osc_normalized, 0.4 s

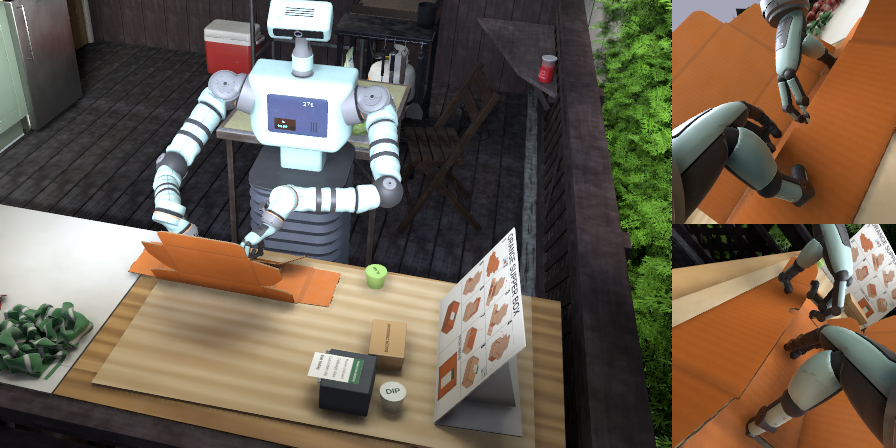R 547 -141 22, 2 2 -100, 4 100 2, 81, tips 11 -10 103, 18 89 104, 4 87 104. L 518 -38 45, 24 -12 -96, -85 45 -27, 27, tips 17 -11 91, 13 -65 91, 5 -37 63. Base. Camera 2054 421 1263, -82 -12 -56, -17 98 4

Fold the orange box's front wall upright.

[-0.001, 0.002, 0.001, 0.000, 0.000, 0.000, -1.00, 0.009, -0.001, -0.001, 0.000, 0.000, 0.000, -0.001, 0.014, -0.001, 0.052, -0.003, -0.055, 0.002, -0.008, -0.004, 0.38, -0.011, -0.004, -0.001, 0.000, 0.000, 0.000, 0.000, 0.000, 0.000, 0.000, 0.000, 0.000]
